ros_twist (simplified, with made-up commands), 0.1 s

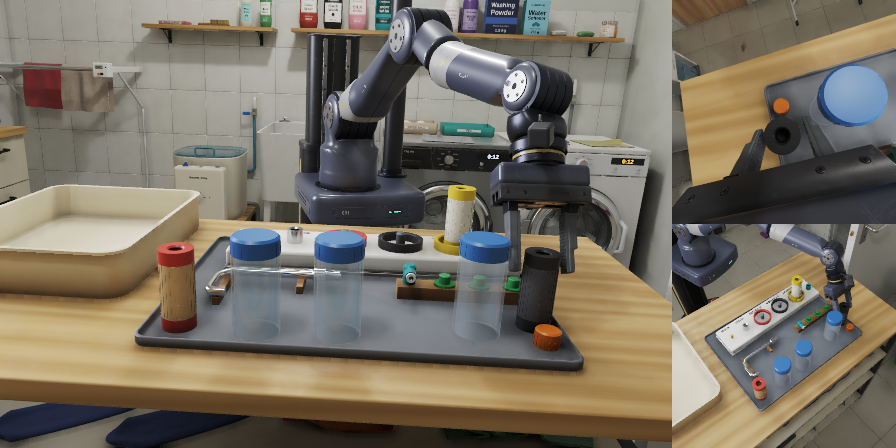R 805 59 92, 44 -11 -89, -25 -97 0, 53. Camera 1370 -334 318, -93 22 -28, 22 98 3

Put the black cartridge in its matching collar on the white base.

twist: {linear: {x: 0.000, y: 0.000, z: 0.000}, angular: {x: 0.00, y: 0.00, z: 0.00}}
gripper: {position: 0.013}
